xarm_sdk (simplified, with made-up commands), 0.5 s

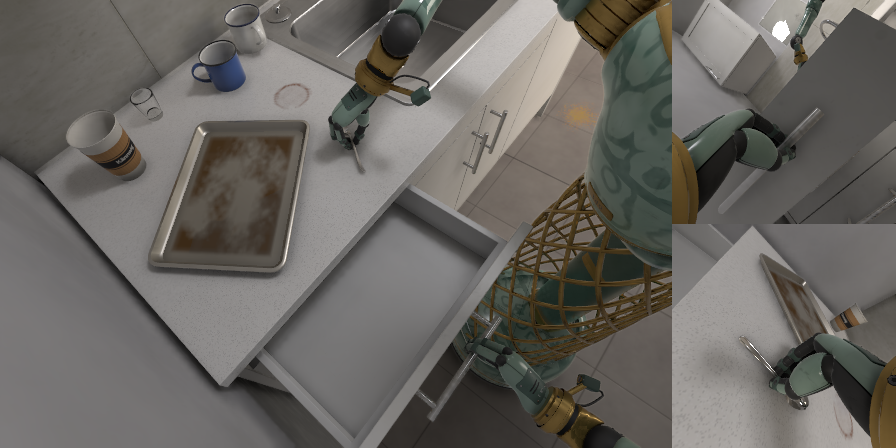R 438 -250 923, 1 -5 -100, 99 17 0, 0, tips 13 31 104, 18 45 105, 3 42 105. L 328 131 796, 48 -63 -61, -37 49 -79, 0, tips 13 -39 102, 18 -45 105, 4 -42 103. Camera 495 209 1442, 1 -49 -87, -97 20 -12
right.set_servo_cartesian([438.5, -249.9, 923.2, -180.0, 3.0, 99.8])
right.set_gripper_position(4)
right.move_thumb(12.8, 30.8, 104.1)
right.move_index(17.9, 45.2, 105.3)
right.move_middle(3.3, 42.4, 105.3)
left.set_servo_cartesian([327.6, 130.9, 796.4, -127.9, 0.0, -142.4])
left.set_gripper_position(0)
left.move_thumb(13.0, -38.5, 102.5)
left.move_index(17.5, -44.8, 104.6)
left.move_middle(4.0, -42.3, 103.1)

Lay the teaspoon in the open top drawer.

right.set_servo_cartesian([438.6, -249.9, 954.8, -180.0, 3.0, 99.8])
right.set_gripper_position(0)
right.move_thumb(12.6, 33.5, 103.4)
right.move_index(17.8, 44.5, 104.7)
right.move_middle(3.4, 41.1, 104.7)
left.set_servo_cartesian([327.3, 130.9, 797.0, -127.9, 0.1, -142.4])
left.set_gripper_position(4)
left.move_thumb(16.3, -60.4, 90.8)
left.move_index(16.2, -26.9, 95.7)
left.move_middle(4.3, -38.3, 100.6)
